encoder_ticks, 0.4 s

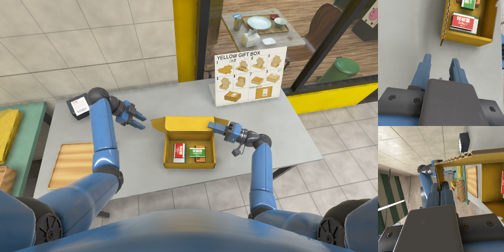R joints 14 1 83 92 -84 -10, 501 -91 1010, 34 94 3, 7 0 -100, 6. L joints 16 21 83 35 -110 -95, 541 223 966, 0 -56 -83, -100 0 0, 36. Torso joints 773. Base. Camera 97 1 1683, 51 0 -86, 1 -100 0
2205,2058,2991,3098,1092,1931,6,2230,2282,2997,2445,793,966,36,773,0,0,2048

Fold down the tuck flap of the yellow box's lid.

2204,2074,2929,3138,1081,1778,0,2230,2283,2996,2445,793,966,36,773,0,0,2048
